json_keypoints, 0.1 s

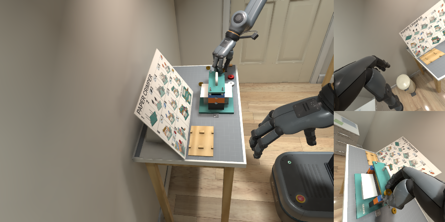R 566 -170 943, 7 8 -99, 73 68 11, 17, tips 16 29 123, 25 62 125, 6 63 125, -14 42 56. L 479 426 1159, 0 0 -100, -100 -1 0, 96, tips 17 13 122, 29 -106 123, 6 -107 125, -18 -107 121. Base. Camera 643 778 1609, 17 -70 -69, -99 -10 -14
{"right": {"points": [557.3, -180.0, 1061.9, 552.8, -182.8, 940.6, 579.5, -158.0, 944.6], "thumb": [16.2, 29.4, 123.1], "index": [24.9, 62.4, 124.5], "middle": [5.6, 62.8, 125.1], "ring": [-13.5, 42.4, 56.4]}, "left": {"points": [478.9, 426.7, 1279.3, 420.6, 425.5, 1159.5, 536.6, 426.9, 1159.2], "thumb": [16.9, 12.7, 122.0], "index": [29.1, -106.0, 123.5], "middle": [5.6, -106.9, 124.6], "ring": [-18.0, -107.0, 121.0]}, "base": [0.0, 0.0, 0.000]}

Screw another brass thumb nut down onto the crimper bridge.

{"right": {"points": [561.4, -171.8, 1063.5, 558.6, -171.3, 943.0, 579.4, -164.6, 944.6], "thumb": [18.0, 40.9, 119.6], "index": [23.9, 55.8, 122.5], "middle": [5.6, 56.1, 122.4], "ring": [-13.3, 41.9, 56.7]}, "left": {"points": [478.9, 427.1, 1279.1, 420.6, 425.8, 1159.3, 536.6, 427.3, 1159.0]}, "base": [-0.1, 0.0, 0.000]}
